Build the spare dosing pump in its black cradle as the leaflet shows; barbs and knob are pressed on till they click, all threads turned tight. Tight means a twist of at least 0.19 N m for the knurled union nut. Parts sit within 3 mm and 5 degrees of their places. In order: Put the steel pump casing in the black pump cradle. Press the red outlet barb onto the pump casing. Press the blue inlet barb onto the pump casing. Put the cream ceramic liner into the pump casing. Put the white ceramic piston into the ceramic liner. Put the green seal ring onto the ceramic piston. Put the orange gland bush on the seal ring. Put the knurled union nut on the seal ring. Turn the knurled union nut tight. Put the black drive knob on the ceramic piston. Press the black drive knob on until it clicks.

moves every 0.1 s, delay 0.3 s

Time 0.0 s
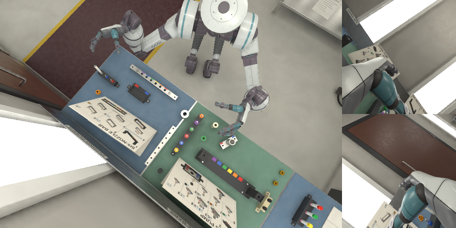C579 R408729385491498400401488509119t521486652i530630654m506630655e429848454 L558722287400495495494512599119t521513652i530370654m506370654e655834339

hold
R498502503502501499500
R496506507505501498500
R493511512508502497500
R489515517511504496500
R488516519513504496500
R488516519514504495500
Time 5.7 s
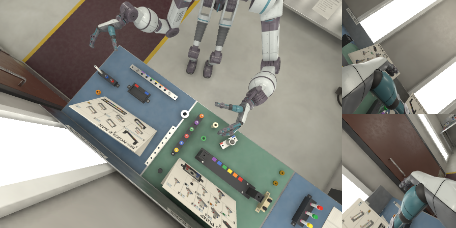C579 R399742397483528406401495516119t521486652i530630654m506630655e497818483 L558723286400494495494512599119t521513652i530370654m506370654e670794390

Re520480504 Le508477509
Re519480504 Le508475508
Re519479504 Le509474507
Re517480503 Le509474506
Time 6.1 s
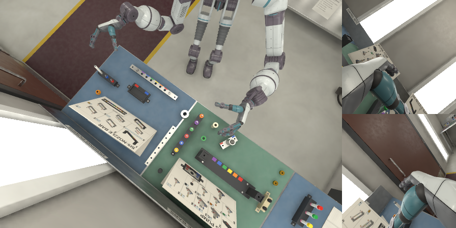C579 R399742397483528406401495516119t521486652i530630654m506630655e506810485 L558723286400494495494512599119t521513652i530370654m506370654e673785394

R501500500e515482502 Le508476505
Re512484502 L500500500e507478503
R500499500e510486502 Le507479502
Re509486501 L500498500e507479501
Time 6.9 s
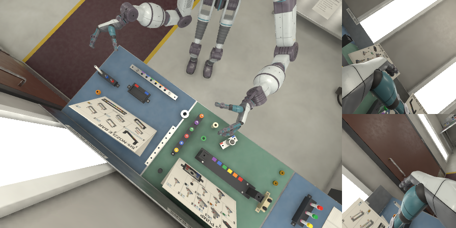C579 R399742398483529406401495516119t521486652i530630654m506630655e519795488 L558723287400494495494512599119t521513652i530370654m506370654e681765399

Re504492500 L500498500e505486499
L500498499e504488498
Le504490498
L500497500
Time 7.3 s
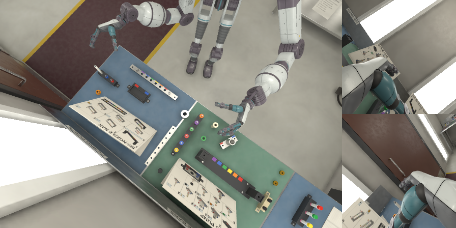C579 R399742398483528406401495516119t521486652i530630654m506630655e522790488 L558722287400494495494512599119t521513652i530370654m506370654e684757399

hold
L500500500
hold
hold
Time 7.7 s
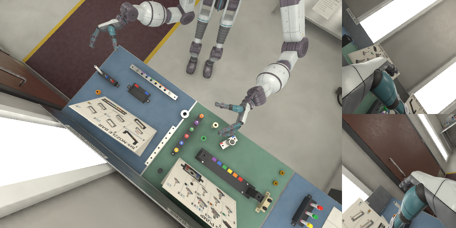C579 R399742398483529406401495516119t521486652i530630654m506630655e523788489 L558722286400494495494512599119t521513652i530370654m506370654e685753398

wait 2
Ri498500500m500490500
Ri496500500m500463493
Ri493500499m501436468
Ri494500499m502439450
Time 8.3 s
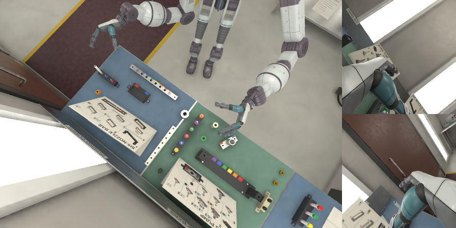C579 R399742398483529406401495516119t521486652i530630654m506630655e523788489 L558722287400495495494512599119t521513652i530370654m506370654e685753398

Rm503464449
hold
hold
Rm500500496
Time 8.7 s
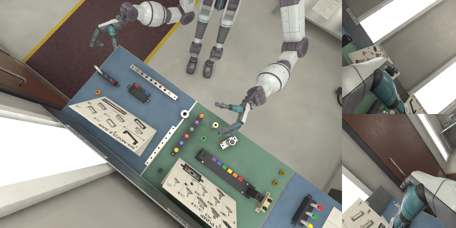C579 R399741398483529406401495516091t521486652i523629653m507566625e523788489 L558722287400495495494512599119t521513652i530370654m506370654e685753398

Rm500500498
hold
hold
hold
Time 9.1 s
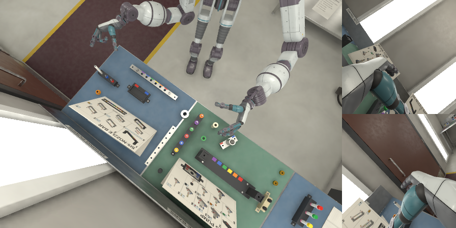C579 R399741398483529406401495516085t521486652i522629653m508555593e523788489 L558722287400494495494512599119t521513652i530370654m506370654e685753398

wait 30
R501500498500499500500 L500499501
R506499492499498499500e496498509 L502495503501500498500e496505506
R512498484498496497500e490498518 L507491503503497495500e490514513
R519496475496493496500e480497528 L514485504504493491500e479524520
R524496468495490494500e471496535 L519483504506491489500e474527520
R528494463494489493500e463493535 L522477505506490488500e478518511
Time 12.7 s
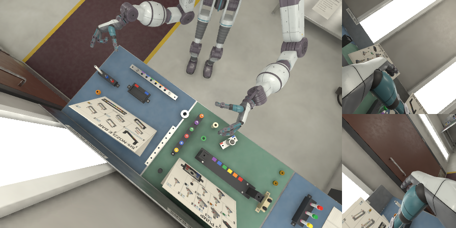C579 R400741396484528405401496515085t521486652i522629653m508554593e522788490 L558722287400496495494512599119t521513652i530370654m506370654e684754399

R531494459494488493500e458490533 L522476505507489487500e487506501
R534494458494488493500e457488526 L522477505507489486500
R535493459495488493500e467491510 L522475505507489486500
R535493460495487493500 L521476505507489486500
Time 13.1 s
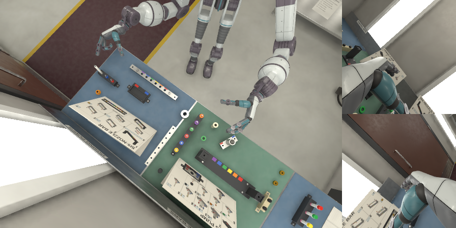C579 R411739383499522402400505502085t521486652i522629653m508554593e511786502 L566714288402511483484505599119t521514652i530370654m506370654e676763406

R536492460495487494500 L521475505507490486500
R537492461496487494500 L520476505507490485500
R538491462497488494500 L519476505507490485500
R539490464498488495500 L518479504508490486500
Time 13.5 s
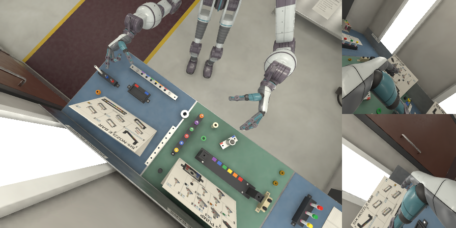C579 R426736365518514403402514484085t521486652i522629653m508554593e498783506 L576705290410532469468499595119t521514652i530370654m506370654e675761401

R541489465498487496500 L516482502508490486500e504467467
R542490467499487496500 L513489499508491485500e508462467
R542490468500488496500 L510495496508491485500e504465470
R543490469500488497500 L503507491507491487500e494476476
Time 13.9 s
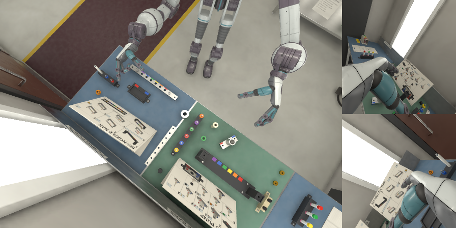C579 R444732349535507407408521467085t521486652i522629653m508554593e494783497 L586696292424552461452497588119t521514652i530370654m506370654e677750389

R545489469500488497500 L497515487506492489500
R545491471501488497500e491496474 L493518488504494492500
R546490472501488498500 L494514491502497495500
R547491475502488499500 L496509496
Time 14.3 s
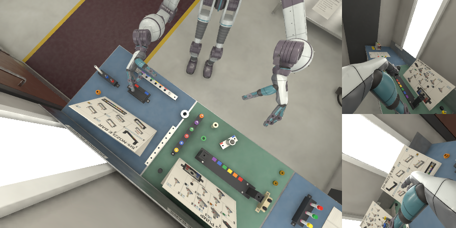C579 R463728336552503414417526451085t521486652i522629653m508554593e491782487 L591695290443570458440499580119t521514652i530370654m506370654e678737377

R549490476503489500500 L499503499
R549492477503489501500 L501500500500500500500
R549494477504489501500
R549496478505490501500 L499500500
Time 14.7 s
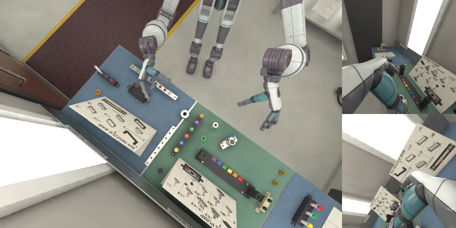C579 R483725324566503425427530438085t521486652i522629653m508554593e489781475 L589702286451577458435500576119t521514652i530370654m506370654e674736374

R550495480505490502500
R551498481505490503500
R552499482505491504500
R552501482506492505500e503489468
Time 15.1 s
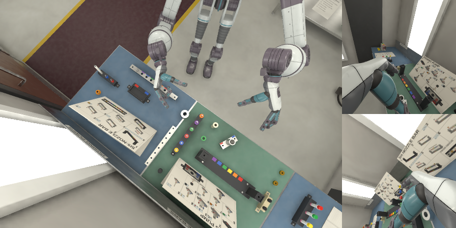C579 R506722315576508436437533429085t521486652i522629653m508554593e490779461 L589702286451577458435500576119t521514652i530370654m506370654e674736374

R552502483507493506500e488483469
R551505484507494508500e489482468
R550508484508494509500e500484466
R551511484508495510500e497480463
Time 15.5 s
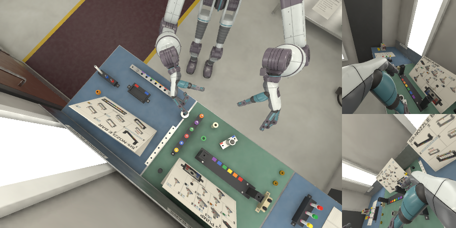C579 R529722308584517448445536424085t521486652i522629653m508554593e492775448 L589702286451577458435500576119t521514652i530370654m506370654e674736374

R551512483508497512500e496476462
R548517482509499514500e496472460
R547518481508501515500e496467457
R541521480507503516500e492461455
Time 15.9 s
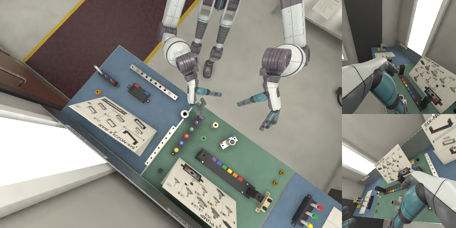C579 R551726301584533457447537424085t521486652i522629653m508554593e490767433 L589702286451577458435501576119t521514652i530370654m506370654e673736374

R534523480506505517500e500463457
R525522479505507518500e516472463
R521520479504508517500e528481469
R516517479502509517500
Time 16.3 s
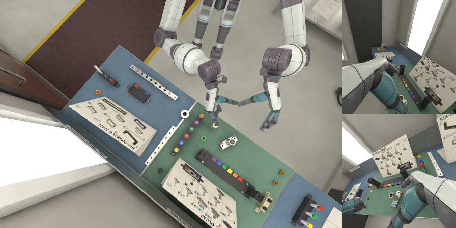C579 R571736293574555462438534429085t521486652i522629653m508554593e488754415 L589702286451577458435500576119t521514652i530370654m506370654e674736374

R510517479500510517500
R506522479499511516500
R504529480499510514500
R502537486499508510500e520499494
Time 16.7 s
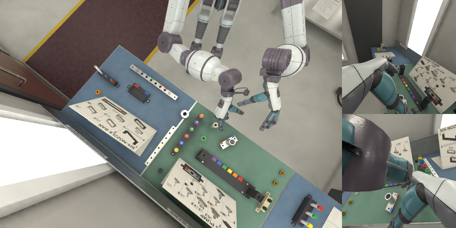C579 R579746284553573458424519438085t521486652i522629653m508554593e498744402 L589702286451577458435500576119t521514652i530370654m506370654e674736374

R501541492499505506500e512504501
R500534497499502503500
R499522499
R499512501
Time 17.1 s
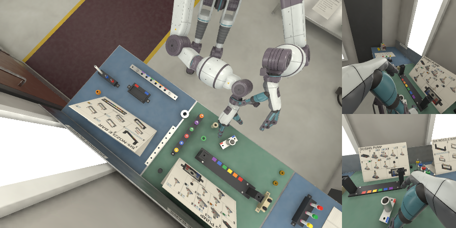C579 R580758275531581451414502450085t521486652i522629653m508554593e509741396 L589702286451577458435500576119t521514652i530370654m506370654e674736374

R500505500
hold
hold
R500501500
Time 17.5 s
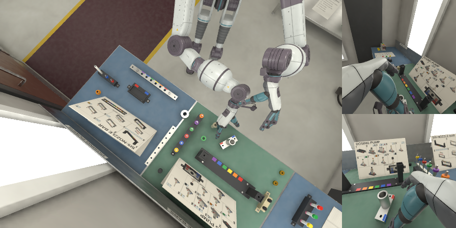C579 R580769275528582450413500451085t521486652i522629653m508554593e511744398 L589702286451577458435500576119t521514652i530370654m506370654e674736374

hold
hold
hold
hold
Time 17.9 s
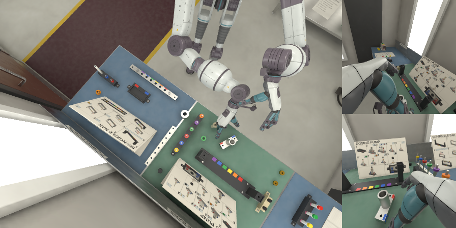C579 R580769274528582449413500451085t521486652i522629653m508554593e511744398 L589702286451577458435500576119t521514652i530370654m506370654e674736374

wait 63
R502507494
R504515487e510496495
R506523481501501500500e510487488
R506525478e509479482
R506523479e509478482
R507517482t500502500i499491502e510479485
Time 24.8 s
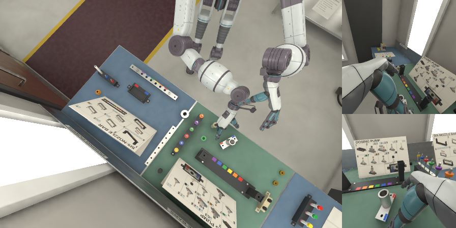C579 R581773272528582450413500451085t521486652i522629653m508554593e513743397 L589702286451577458435500576119t521514652i530370654m506370654e674736374

R507512486t500505501i499488502e511480486
R507508488t500505501e510483488
R504505493t500507501e507490493
Rt500507501i501499501e502497497
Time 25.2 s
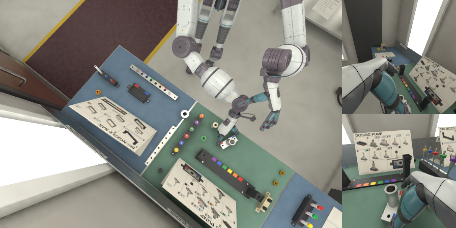C579 R584782263527582450412500452084t522487652i522628653m508554593e518734390 L589702286451577458435500576119t521514652i530370654m506370654e674736374

R501499500t500502501i501497501
Rt500515503i501481502m500500498
Rt501531503i502464501m500499496
Rt501544500i503454498
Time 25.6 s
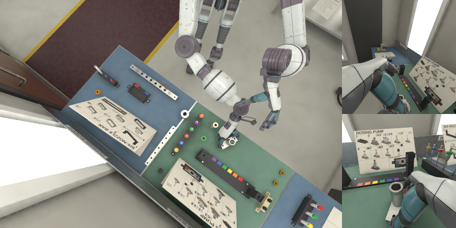C579 R585785259527582450412500452074t521493653i521621654m508554593e521729387 L589702286451577458435500576119t521514652i530370654m506370654e674736374

Rt502544500m500500496
R501500500m500500496e506510505
Rm500500496e512519511
Rm501500496e515522514
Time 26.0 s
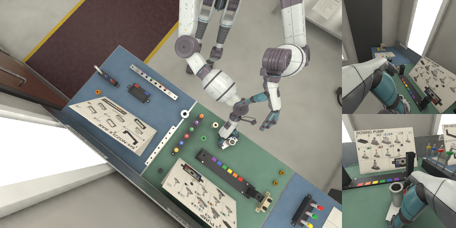C579 R585785259528582450412500452071t521495654i521619654m508554590e521729387 L589702286451577458435500576119t521514652i530370654m506370654e674736374

Re517521514
Rm500500496e518521514
Re520520514
Rm500501497e521518514
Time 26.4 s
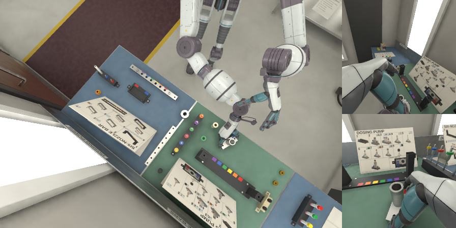C579 R585785259527582450412500452071t521495654i521619654m509554585e525735391 L589702286451577458435500576119t521514652i530370654m506370654e674736374

Re523516514
Re524515514
Rm500501498e524513513
R500493501
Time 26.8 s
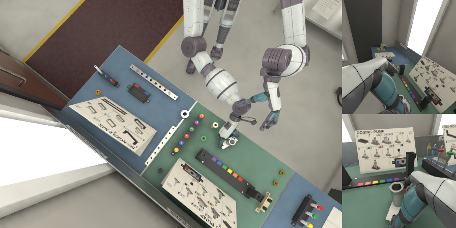C579 R585785259527582450412500452071t521495654i520619654m509554581e533744397 L589702286451577458435500576119t521514652i530370654m506370654e674736374

R500483501e496498498
R493470505499503500500e477492491
R483460512499505499500e462488488
R475454520500507499500e453486488
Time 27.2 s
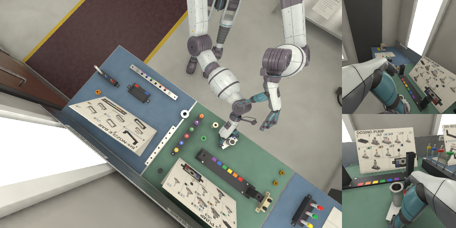C579 R585784260527582450412500452072t520495654i520619654m509556579e541749402 L589702286451577458435500576119t521514652i530370654m506370654e674736374

R472452522501507500500e450481486
R472453522501507500500t506542501e453479486
R472455522501508500500e464484492
R472455522501508500500e475490497
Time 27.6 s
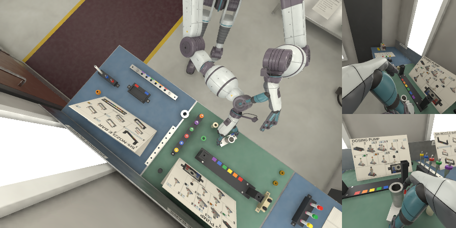C579 R579771263524582448409500458072t519495653i520618654m509556578e527745398 L589702285451577458435500576119t521514652i530370654m506370654e674736374

R472453522501508500500e481492498
R471453522501509500500e483492498
R471453522500509500500e484491497
R470455523500509500500t502544500e482491498
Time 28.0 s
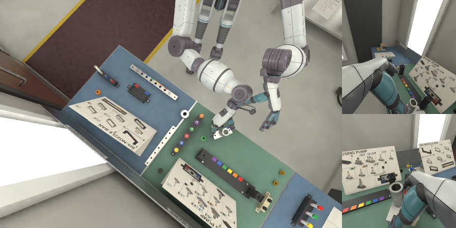C579 R567753272518582445405500469072t520495653i520618654m509556578e511739394 L589702285451577458435500576119t521514652i530370654m506370654e674736374

R469452525500507497500e479492499 Lt492491503
R471456524499505494500e479495503 Lt490483506
R476461521499502490500e484504508 Lt486475510
R481464519498498485500e510531520 Lt482471511
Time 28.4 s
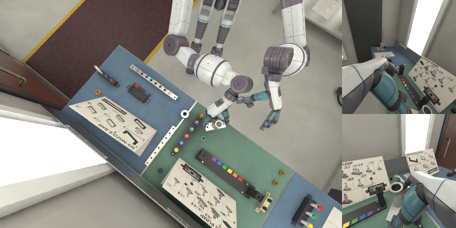C579 R554738281505583444402495483072t520495653i520618654m509556578e505736393 L588700287450576459435499576119t533528646i530370654m506370654e673735373

R481469520497496481500e530551531 Lt477466512
R471471528497498478500e537555536 Lt474459515
R459470536497498475500e535551539 Lt471455515
R447474544496499472500e530549542 Lt469450516
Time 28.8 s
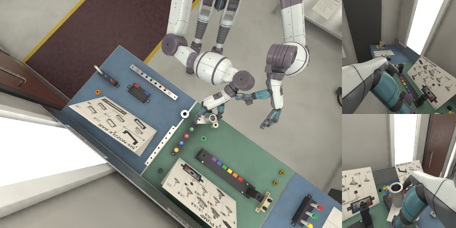C579 R543729287486582445402481497072t518495653i520618654m509556578e506735393 L588697288447576461436495577119t543537641i530370654m506370654e672734372

R503497502500498498500e531516511 L498498502500501500500t463443519
R507499504e534520514 L498497503t462440518
Re518519515 Lt474459504
R500495503498492480500 Lt489493499
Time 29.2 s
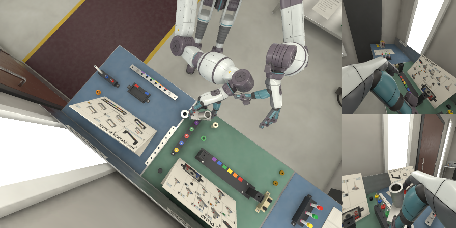C579 R535725291473581447404472506072t518495653i520618654m509556578e515744397 L587698288447576462436494576119t548540638i530370654m506370654e671735372

Lt488495499
L503501500t489497499
L503496500498501498500t488496499
R498492501 L504488500t488494500
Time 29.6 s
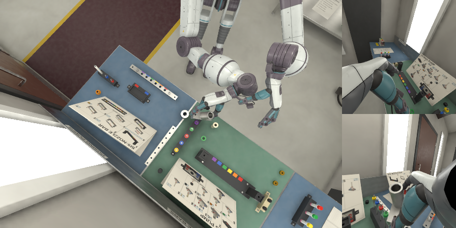C579 R538727291463578450408462509072t518493653i520617655m509556578e524746399 L585696289445575463437491577110t520501655i530370654m506370654e669734371

L505480500t488493500
L505476501t489493500
L503474502
L502476502t493495500e500485490
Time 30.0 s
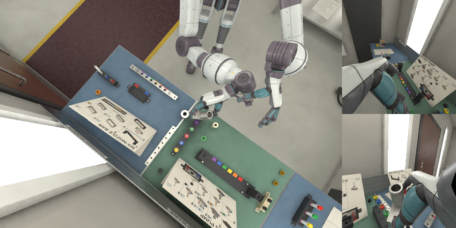C579 R537727291468579448406466507072t518494653i520617655m509556578e523748400 L585693289446575462436492576119t521511653i530370654m506370654e668733369

L501480502t496498500e500486491
L501485501t502501500
Lt505503500
L500497502t509506500
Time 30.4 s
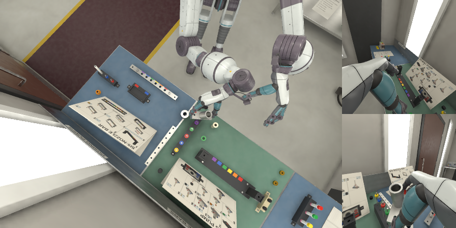C579 R537726291474581448404473505072t518494653i520617655m509556578e523748401 L585683289446575462437493577116t511506652i530370654m506370654e666727365

L500499502t508506499
Lt506505499
hold
hold
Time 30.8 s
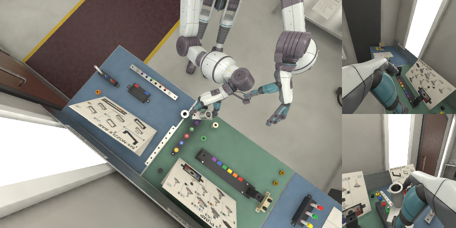C579 R537726291477582447403476504072t518494653i520617655m509556578e524749401 L586680289446575462437494577118t515509652i530370654m506370654e666725363

L501499502
hold
hold
L500499502
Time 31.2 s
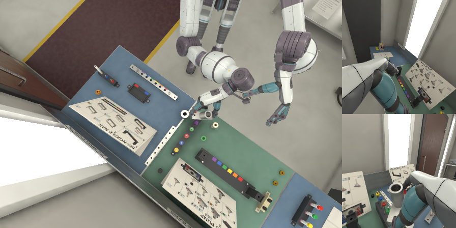C579 R537726291478582447403476504072t518494653i520617655m509556578e524749401 L586680289446575462437494577119t521514652i530370654m506370654e666725363

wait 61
L505490500
L511482499500499500500
L523481496500497500500
R500497503 L536487493499495499500
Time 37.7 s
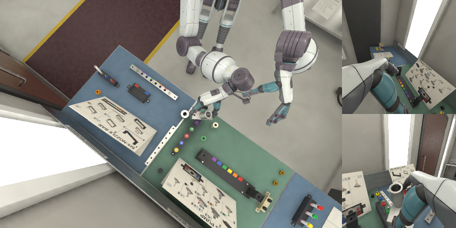C579 R537726291478582447403476504072t518494653i520617655m509556578e524749401 L586680289446575462437494577119t521514652i530370654m506370654e666725363

R494501507500501500500 L546493491499494499500e528494508
R487504512499503499500 L550500490499492499500e532497512
R478509518499505498500e493516516 L551507490499491499500e531502516
R471513524499506498500e493521522 L549512490499492498500e530505518
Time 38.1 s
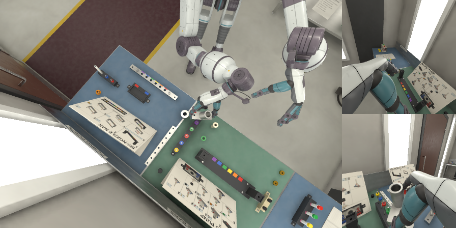C579 R537726291478582447403476504072t518494653i520617655m509556578e524749401 L595673287448576460434495575119t521514652i530370654m506370654e669721363

R465517527499507498500e490523526 L548516490499492498500e529506520
R463518529498508497500 L546519490499491499500e528508522
R463519529498508497500 L545524491499491499500e526509523
R462518529498508498500 L544526491499492498500e525510524
